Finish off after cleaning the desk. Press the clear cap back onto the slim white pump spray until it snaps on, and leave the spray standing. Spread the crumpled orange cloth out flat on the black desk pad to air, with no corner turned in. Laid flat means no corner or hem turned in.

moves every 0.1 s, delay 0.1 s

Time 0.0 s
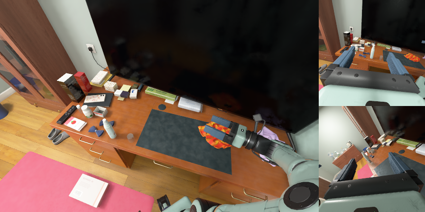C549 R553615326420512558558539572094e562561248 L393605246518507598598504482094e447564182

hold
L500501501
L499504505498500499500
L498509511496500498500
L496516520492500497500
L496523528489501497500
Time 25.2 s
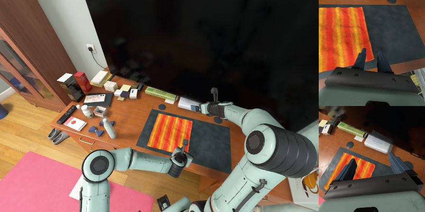C549 R563650379482569570597500525094e563567277 L541685324542570558581500441040e451609281

L478463468499499501500
L477463468499499501525
L476464467
L477466469498499501500
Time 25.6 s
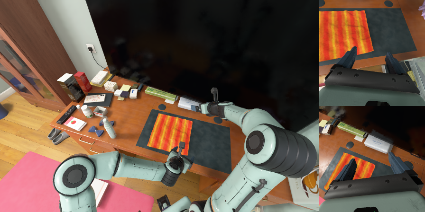C549 R563650379482569570597500525094e563567277 L534671313541571558582500442094e444595272

L484477478
hold
hold
hold
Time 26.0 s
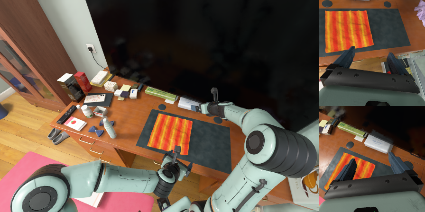C549 R563650379482569570597500525094e563567277 L528662305540572557582500443094e439585262

hold
hold
hold
hold
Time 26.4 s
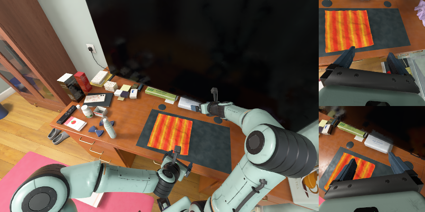C549 R563650379482569570597500525094e563567277 L528662305540572557582500443094e439585262

hold
hold
hold
hold
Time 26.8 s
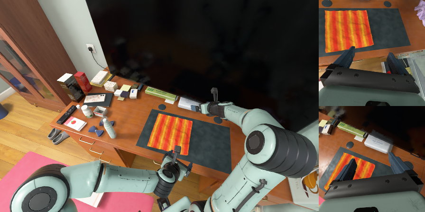C549 R563650379482569570597500525094e563567277 L528662305540572557582500443094e439585262

hold
hold
hold
hold
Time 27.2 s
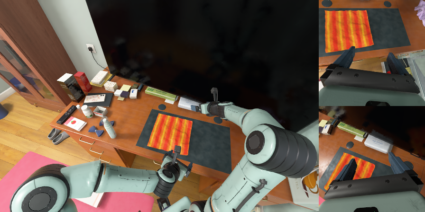C549 R563650379482569570597500525094e563567277 L528662305540572557582500443094e439585262

done
